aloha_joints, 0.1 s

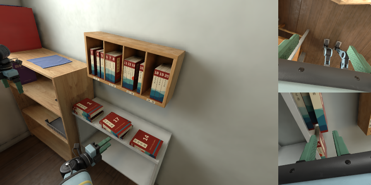R joints 62 65 -69 123 -43 -77 16, 535 -366 62, 96 -29 -1, 0 -1 100, 36. L joints 133 48 -83 103 101 -103 56, 505 249 222, 0 0 -100, 0 -100 0, 110. Torso joints 332. Base. Camera 128 -628 685, 82 25 -52, 36 -93 12
[2.325, 0.841, -1.448, 1.795, 1.760, -1.801, 0.984, 1.00, 1.074, 1.138, -1.207, 2.151, -0.755, -1.337, 0.287, 0.33, 0.332, 0.000, 0.000, 0.000]

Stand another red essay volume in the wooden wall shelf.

[2.325, 0.841, -1.448, 1.795, 1.760, -1.801, 0.984, 1.00, 1.073, 1.136, -1.209, 2.149, -0.757, -1.340, 0.278, 0.33, 0.332, 0.000, 0.000, 0.000]
